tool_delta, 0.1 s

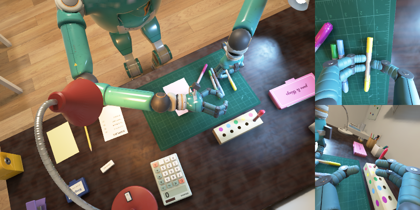R 160 759 295, 99 15 5, 11 -48 -87, 33, tips 0 -26 129, 12 24 131, -12 24 131. L 201 866 460, 0 100 0, 96 0 29, 8, tips 0 14 130, 12 -10 131, -12 -11 131. Base. Camera 1619, -11 93 35, 99 11 0

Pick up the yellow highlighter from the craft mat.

R503470464516496472499i500500500m500500500 L500500500500500500492t500495497i500505497m500505497 B500500500
